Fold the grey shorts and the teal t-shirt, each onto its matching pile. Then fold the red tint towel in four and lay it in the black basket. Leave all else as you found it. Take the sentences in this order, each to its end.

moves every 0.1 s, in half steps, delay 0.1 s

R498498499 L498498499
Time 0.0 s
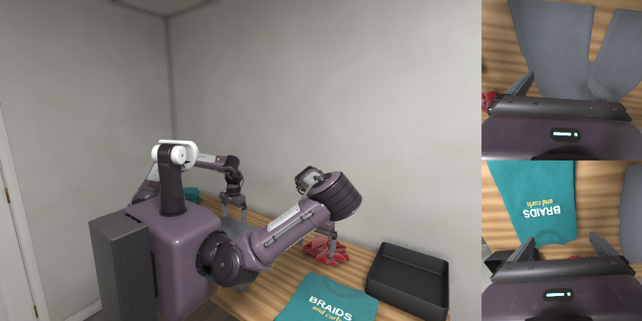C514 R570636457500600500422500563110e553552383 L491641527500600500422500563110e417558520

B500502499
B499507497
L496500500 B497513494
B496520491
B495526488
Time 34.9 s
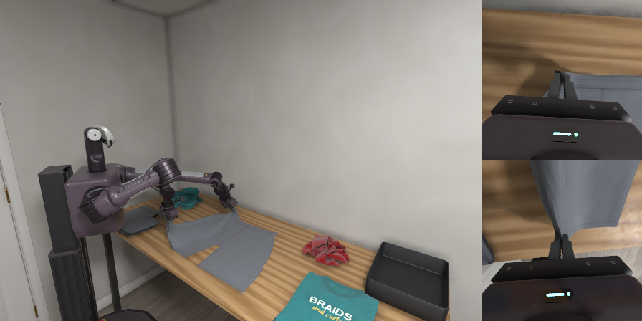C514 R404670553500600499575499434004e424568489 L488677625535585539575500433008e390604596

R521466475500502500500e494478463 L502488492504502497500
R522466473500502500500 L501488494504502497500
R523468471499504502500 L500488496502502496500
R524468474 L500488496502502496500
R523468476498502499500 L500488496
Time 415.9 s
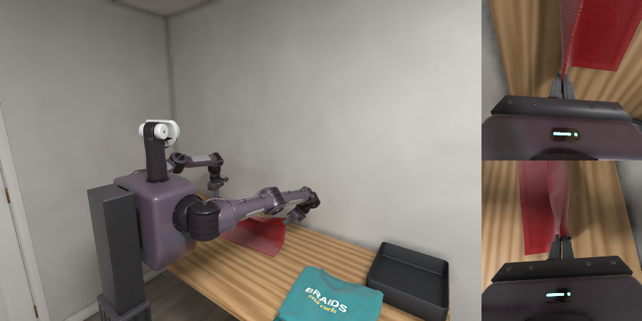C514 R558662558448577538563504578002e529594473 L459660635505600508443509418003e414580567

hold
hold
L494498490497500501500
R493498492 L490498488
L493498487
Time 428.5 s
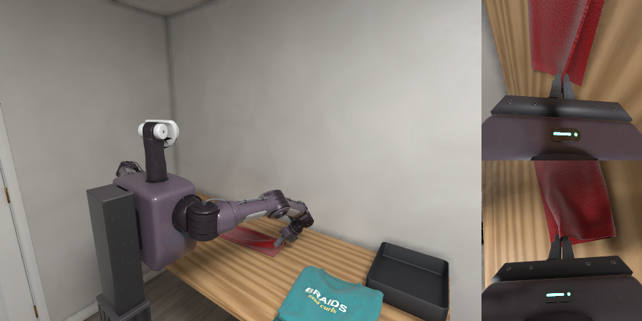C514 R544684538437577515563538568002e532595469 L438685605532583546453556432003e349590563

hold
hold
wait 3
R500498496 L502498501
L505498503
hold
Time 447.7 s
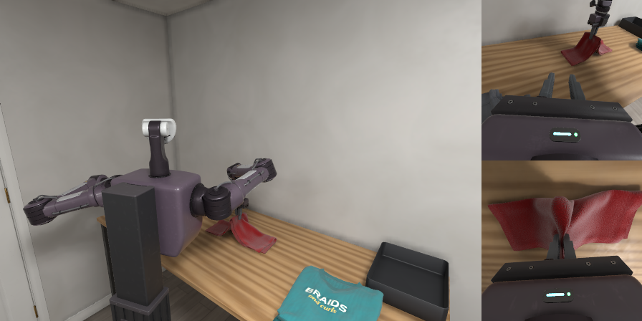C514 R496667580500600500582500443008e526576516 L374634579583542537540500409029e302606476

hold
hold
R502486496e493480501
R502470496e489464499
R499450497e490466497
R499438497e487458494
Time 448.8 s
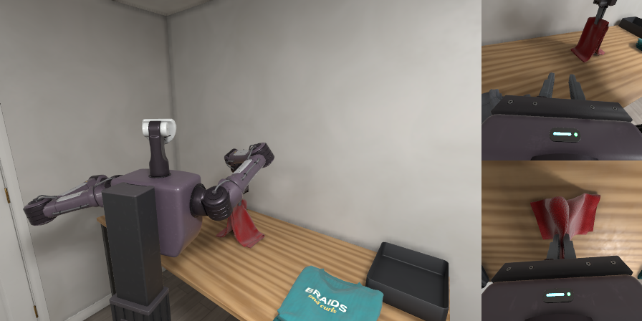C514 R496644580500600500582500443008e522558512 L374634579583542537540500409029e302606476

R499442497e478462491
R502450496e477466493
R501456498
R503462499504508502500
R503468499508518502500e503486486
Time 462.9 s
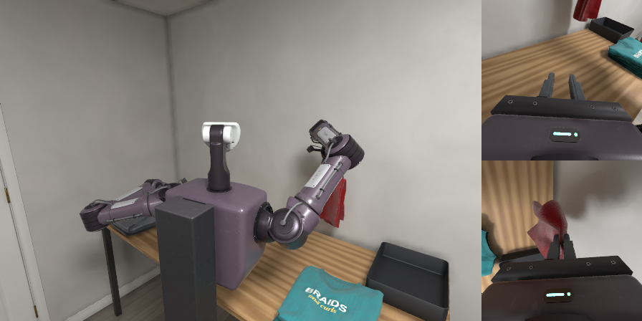C514 R609592545523588541543453577007e582540442 L454634550588542520522500402029e363606464

B489435471
B490438473
B490442475
B491446477
B492451479
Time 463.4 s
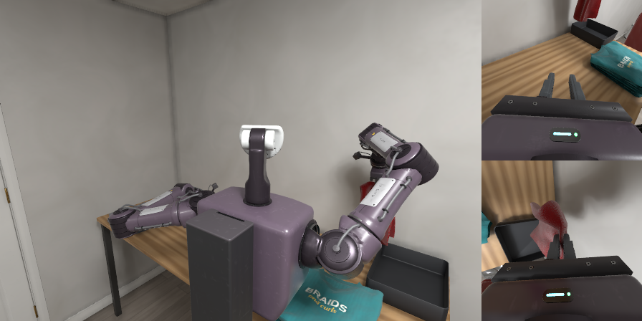C514 R651592502527588538552453571007e610540407 L499634526590542509510500401029e395606453

B493457481
B494464484
B496472487
B497479491
B498487494
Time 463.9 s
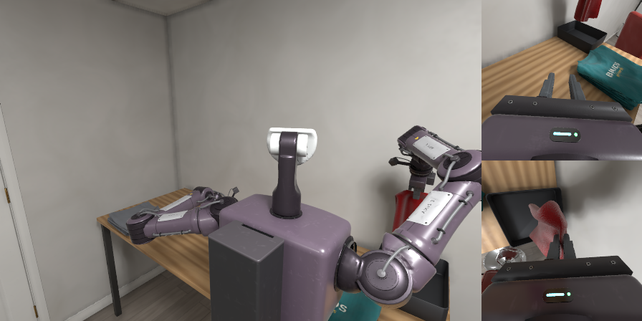C514 R672592477530588537557453568007e626540383 L522634511590542504504501400029e415606444

B499494498
hold
hold
hold
hold
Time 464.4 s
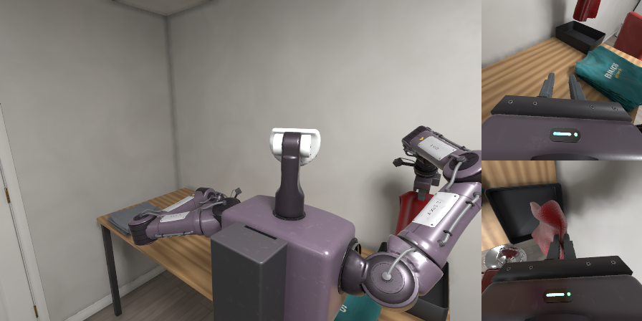C514 R674592476530588536557453568007e628540379 L523634510591542503503500400029e418606442

hold
hold
hold
hold
hold
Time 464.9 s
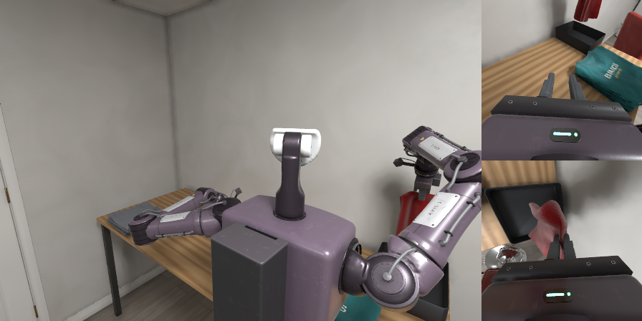C514 R674592475530588536557453567007e629540379 L523634509591542503503500400029e418606442

hold
hold
hold
hold
hold
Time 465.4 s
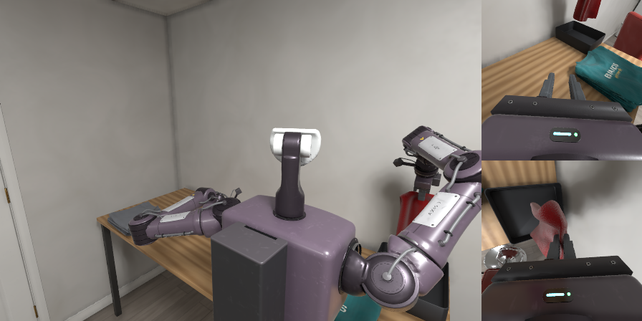C514 R674592475530588536557453567007e629540379 L523634509591542503503500400029e418606442

hold
hold
hold
hold
hold
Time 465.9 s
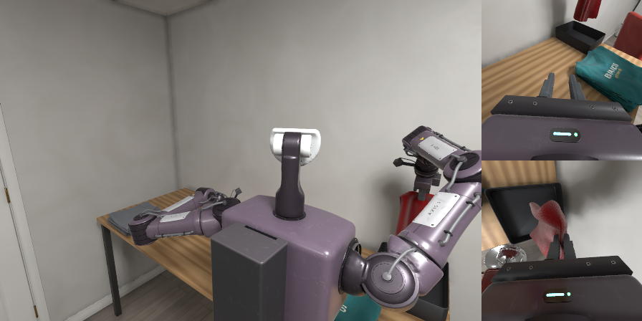C514 R674592475530588536557453567007e629540379 L523634509591542503503500400029e418606442

hold
hold
hold
hold
hold
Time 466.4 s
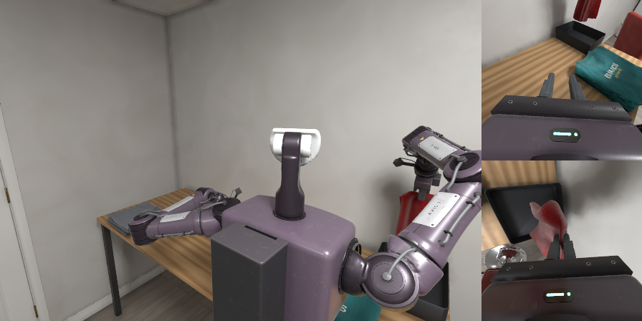C514 R674592475530588536557453567007e629540379 L523634509591542503503500400029e418606442

hold
hold
hold
hold
hold
hold
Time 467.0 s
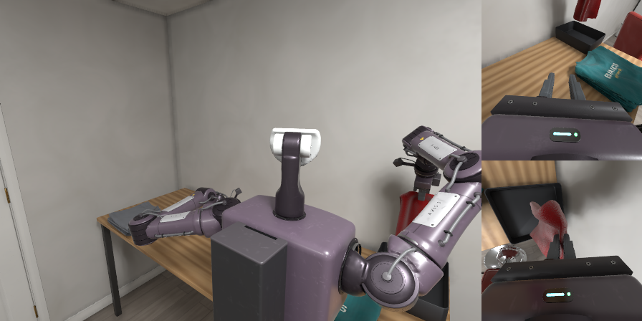C514 R674592475530588536557453567007e629540379 L523634509591542503503500400029e418606442

hold
R502506501501498498500
R504516509499496497500
R507526517498494495500
R510532525499490493500
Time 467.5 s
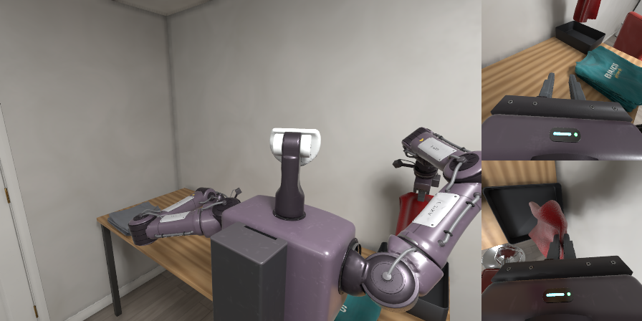C514 R674593476530588536556453568007e629541380 L523634509591542503503500400029e418606442

R511534528499488493500e513528529
R510536525497488492500e512530530
R509534522497488492500
R509532522497488492500
R508532520499490493500
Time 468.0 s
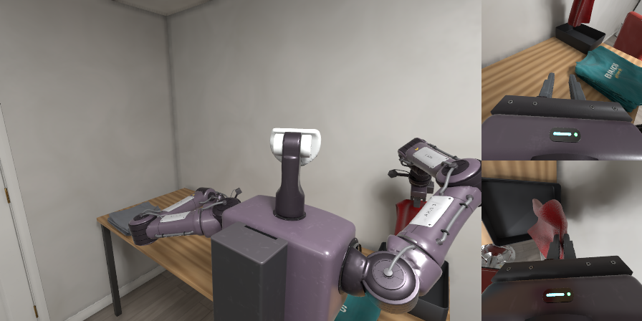C514 R677604484532587537544452575007e631546387 L523634510591542503503500400029e418606442

R509536518499490493500
R510538516500488491500
R510536516500488491500
R511532514499490493500
R509526513501492494500
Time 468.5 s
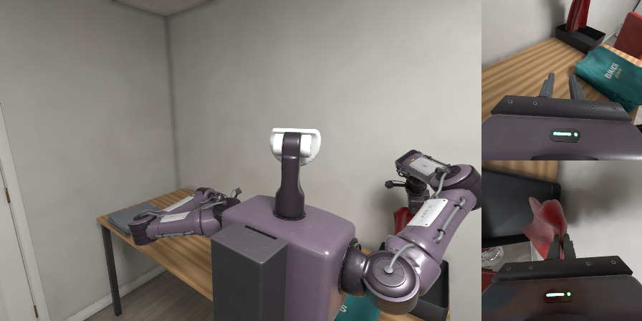C514 R679613490534585539534450579007e632551391 L523634510591542503503500400029e418606442

R512518513502492492500
R514508512504494493500
R517504511504498496500
R520502510504500496500
R522500509504500496500
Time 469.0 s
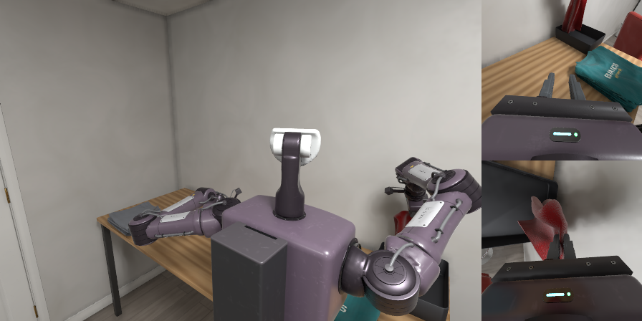C514 R683619495537583542527448581007e632555394 L523634510591542503503500400029e418606442

R523500507506500496500
R524500505506502496500
R527498504506502496500
R527498504506502496500
R527498504508502497500
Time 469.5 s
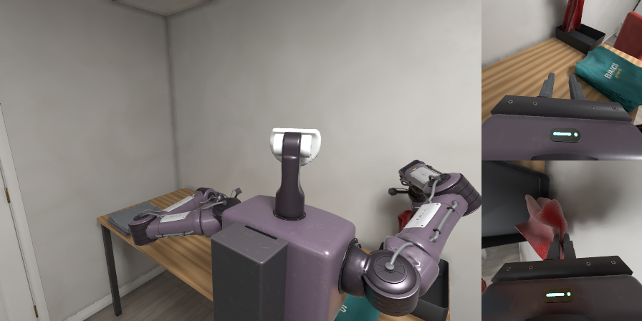C514 R690620498540580545527443578007e632558397 L523634509591542503503500400029e418606442

R527498504508502497500
R525500504506502496500
R519500503
R513498504505502498500
R506498501
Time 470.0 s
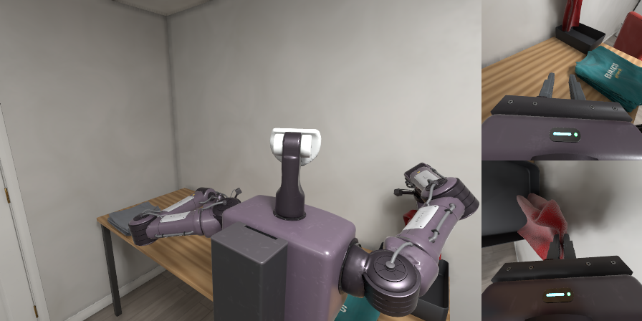C514 R696620500542577548527439575007e633561399 L523634509591542503503500400029e418606442

hold
hold
hold
hold
hold
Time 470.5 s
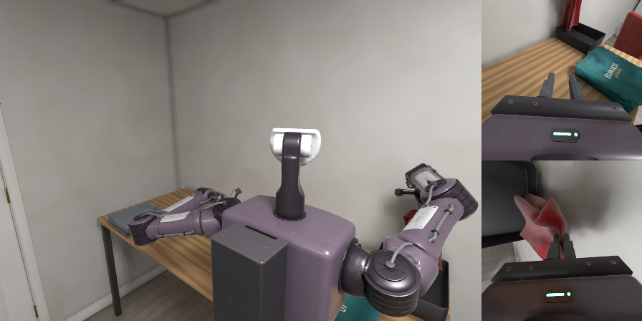C514 R698620501542576549528438573007e633562399 L523634509591542503503500400029e418606442

hold
hold
hold
hold
hold
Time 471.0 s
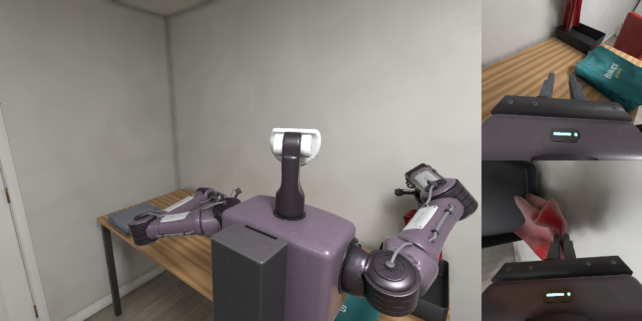C514 R698620501542576549528438573007e633562399 L523634510591542503503500400029e418606442

hold
hold
hold
hold
hold
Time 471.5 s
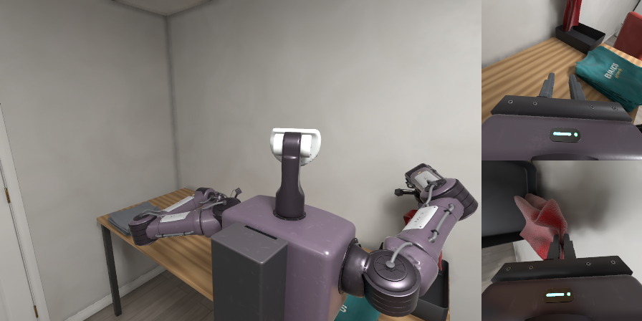C514 R698620501542576549528438573007e633562399 L523634510591542503503500400029e418606442

R500502500504500502500
R503506504509500504500
R504510506513500509500
R504512509517500511500
R503516508516500513500
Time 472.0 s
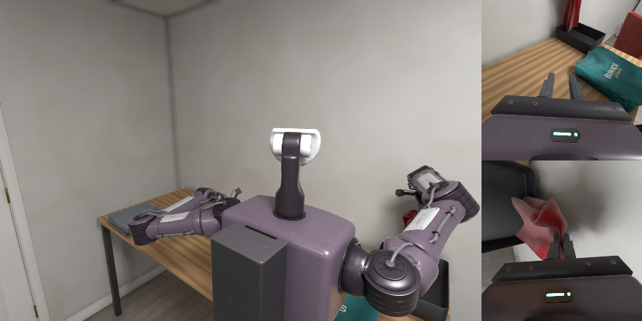C514 R698621502540576551529436571007e634564398 L523634510591542503503500400029e418606442

R502516505514500512500
R497516501513500506500
R495516497
R494516495504502500500
R493518492503504499500
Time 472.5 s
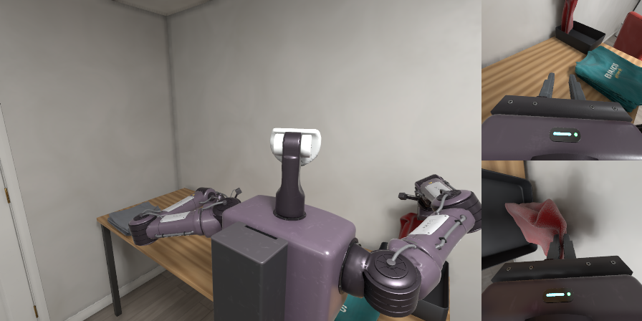C514 R698627504533573560535431564007e638568395 L523634509591542503503500400029e418606442

R492518489503504499500
R489516486502504501500
R486514479502506501500
R481512475500506500500
R477512470500506500500
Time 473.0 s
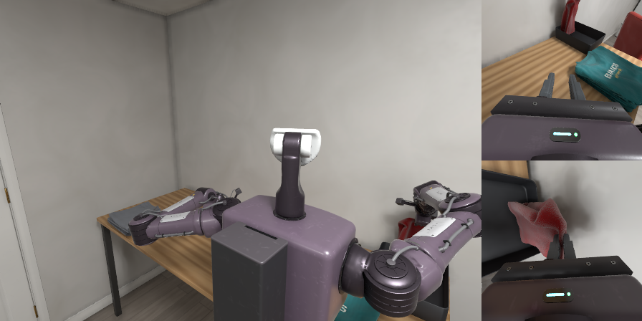C514 R695632502536572560537430561007e641569391 L523634510591542503503500400029e418606442

R475512470502506501500
R477512470502506501500
R479514471
R479516471499504502500
R479518471499506502500
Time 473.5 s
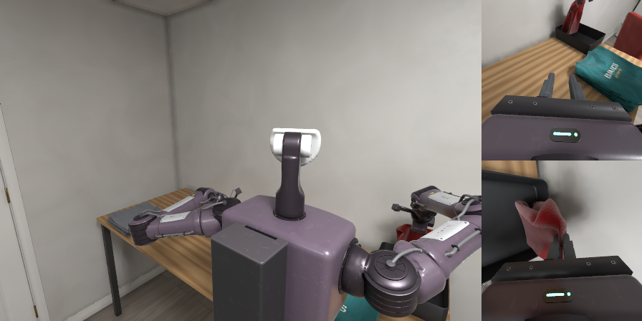C514 R690636495539572558540430560007e644567383 L523634509591542503503500400029e418606442

R480520472499506502500
R480520472499504502500
R479520471499504502500e508510484
R479520471498504504500e511518483
R485516477498504504500e508516488
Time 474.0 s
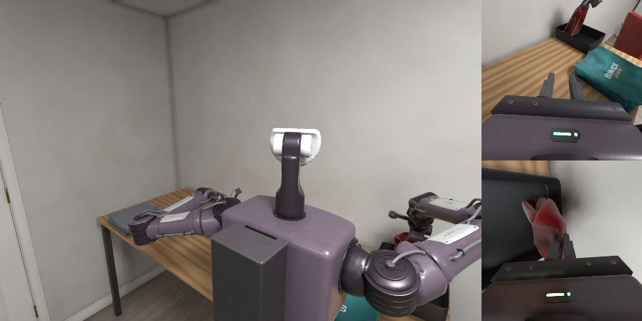C514 R683642487540573555543432559007e646568377 L523634509591542503503500400029e418606442

R490510484
R492506489
R498500495500502500500
hold
hold
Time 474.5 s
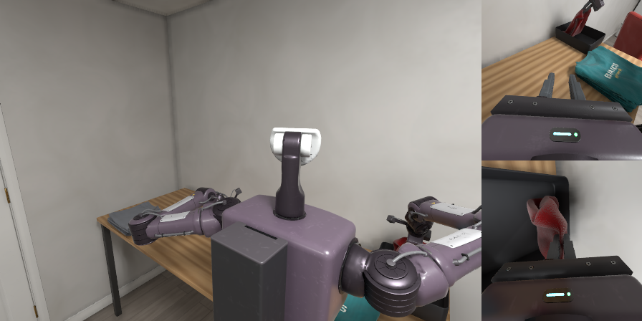C514 R681645483540574553545433559007e647570375 L523634509591542503503500400029e418606442

R499498497
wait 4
R496504491499500502500
R489510486498502504500
R484518479496504504500
R480522472496502504500
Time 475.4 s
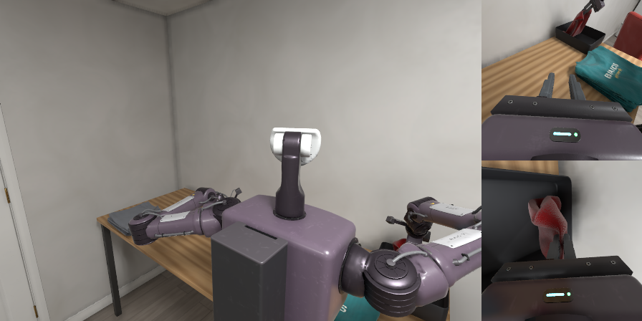C514 R679646482540576552546435560007e647570374 L523634509591542503503500400029e418606442

R479524471495502506500
R479524471495504506500
R479526471493504505500
R480526472493502505500
R481524475495502506500
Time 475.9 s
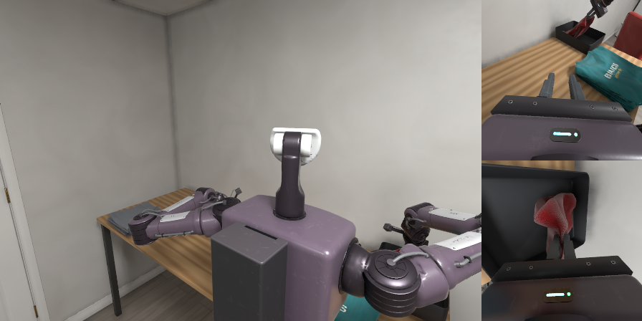C514 R673654475537580547550440563007e648571372 L523634509591542503503500400029e418606442

R481524475492502507500
R481526475492500507500
R480528477492500507500
R481528475491500509500
R481526475491500509500
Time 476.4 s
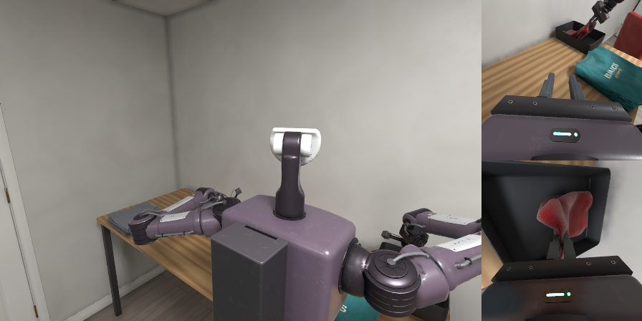C514 R668661469533585541554448566007e648573371 L523634509591542503503500400029e418606442

R483526476492500507500
R484526479490500506500
R486526479489500508500
R485526481491500509500
R487526482492500507500
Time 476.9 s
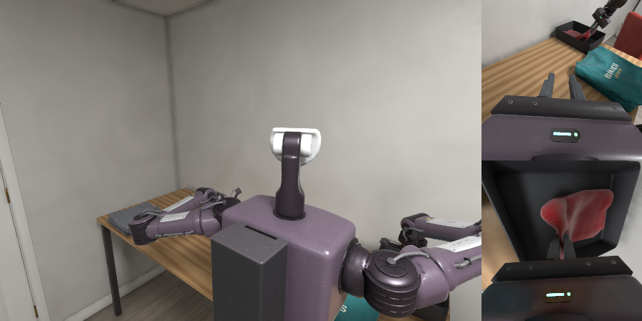C514 R664668463527590534556456570007e649575372 L523634509591542503503500400029e418606442

R488524483490500506500
R487524485489500508500e501520512
R489524486491500509500
R492522485491500509500
R491520487491500509500
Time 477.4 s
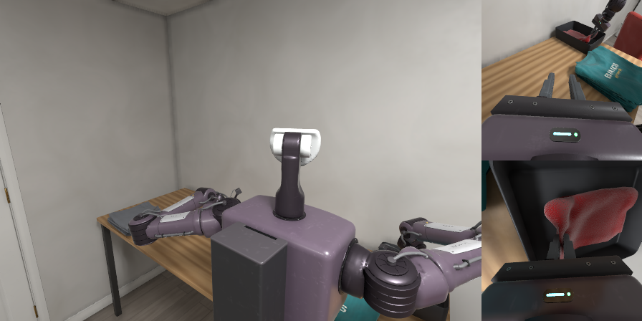C514 R661676460521594526559466573007e649579374 L523634509591542503503500400029e418606442

R491522487489500508500
R491522487489500508500
R492518489493500505500
R494512490496500504500
R496506494
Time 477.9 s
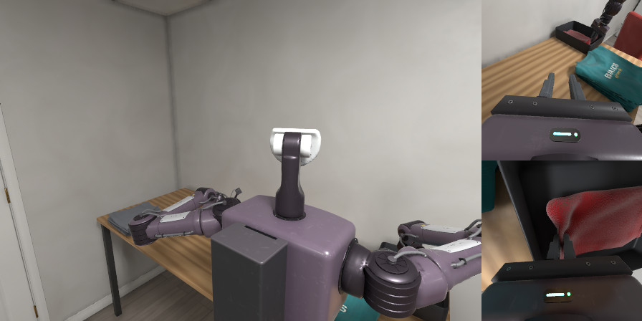C514 R659682457515597518561477576007e648581377 L523634510591542503503500400029e418606442

hold
hold
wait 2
R498496495496500503500
R495492493494500504500
R493488492492500507500
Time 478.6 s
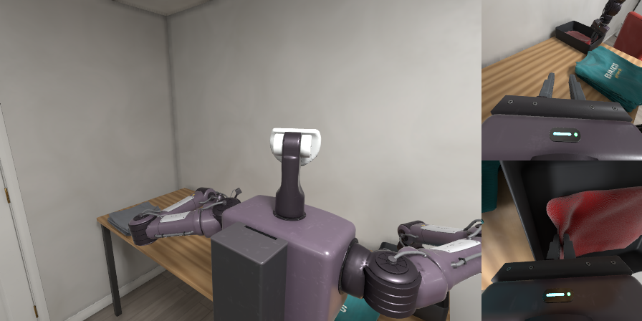C514 R658683456513598517561479576007e648581378 L523634509591542503503500400029e418606442

R492486489491500509500
R493486487491500509500
R493484487489500508500
R491484487489500508500
R490486488489500508500
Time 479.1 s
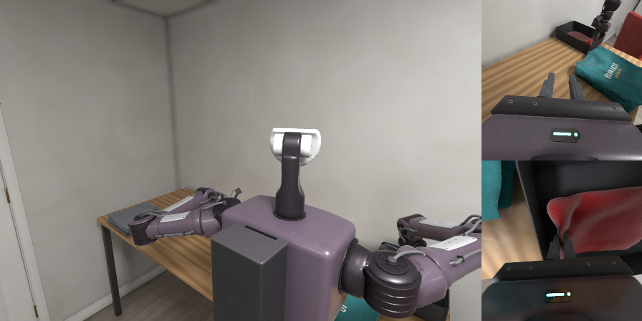C514 R656679454506599508562490577007e647579380 L523634509591542503503500400029e418606442

R494488490492502507500
R495492493493500505500
R496496494
hold
hold
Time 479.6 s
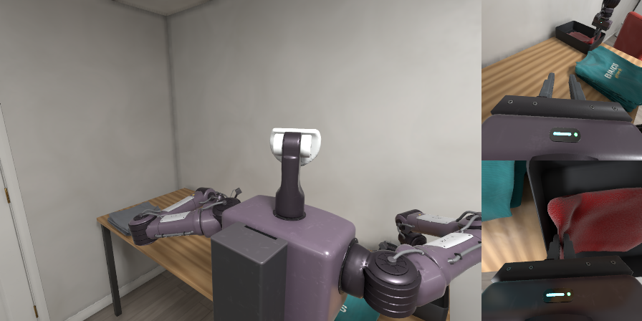C514 R655677452502600502563497578007e646578383 L523634510591542503503500400029e418606442

hold
R504490502504500497500
R508480506507500495500
R511470510511500492500
R513462513515500487500
R517460515518500487500
